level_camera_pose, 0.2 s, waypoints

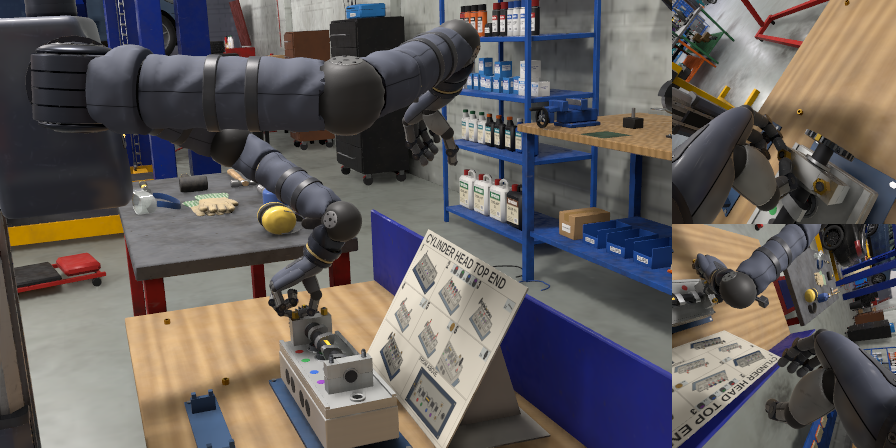R 162 218 1347, 32 92 23, -66 4 75, 44, tips 15 17 124, 21 76 126, 4 76 125, -12 77 122, -27 78 110. L -106 527 1429, 1 100 0, 98 -1 -21, 2, tips 18 -34 106, 19 -58 108, 6 -45 63, -10 -42 56, -22 -42 51. Base. Camera 1452, -1 23 97, 100 5 0
R540554587532592523434504575044t500500500i500500500m500500500r500500500l500500500 L474632607501600500598499479002t500500500i500500500m500500500r500500500l500500500 B500500500

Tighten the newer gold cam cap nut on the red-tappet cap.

Ri500501500m500501500r500499500 L473632607500600500582500443000t501495498i501505497m500500501r500499500
